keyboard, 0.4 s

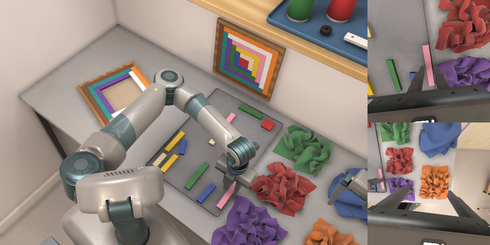R 452 891 328, 0 100 0, 72 0 -70, 128. L 161 1134 525, 0 100 0, 80 1 -61, 31. Camera 1172, -1 81 59, 100 1 0

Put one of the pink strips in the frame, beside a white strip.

L> f7
